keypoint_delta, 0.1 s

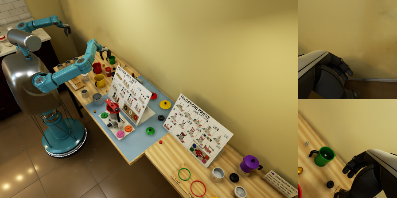R -404 1032 1438, 0 100 0, 66 0 75, 45, tips 15 17 124, 24 76 125, 6 76 125. L -839 993 1794, 0 100 1, -16 1 -99, 33, tips 15 -23 124, 24 -71 125, 6 -71 125. Base. Camera 1199, 0 75 67, 100 0 0

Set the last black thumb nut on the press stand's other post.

R526542518497500505504500498t500500500i500500500m500499500 L500500500t500500500i499500500 B500500500
